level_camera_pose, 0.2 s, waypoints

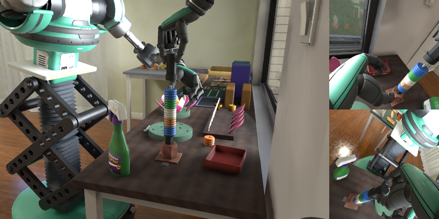R 21 68 751, -1 100 -1, -90 0 44, 9, tips 15 30 124, 15 64 125, 7 43 69, -9 40 61, -21 40 55. L 57 194 850, -31 60 -73, -92 -1 39, 55, tips 15 -12 124, 23 -82 125, 6 -82 125, -10 -40 66, -21 -39 60. Base. Camera 370, 0 28 96, 100 -2 0
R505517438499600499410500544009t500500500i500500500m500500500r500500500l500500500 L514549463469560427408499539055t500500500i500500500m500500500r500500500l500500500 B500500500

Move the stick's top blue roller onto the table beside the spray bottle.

R505515438499600499410500543000t501511497i501489497m500500497r499500496l500500498 L514549463469560427408499539056m500500501l500500501
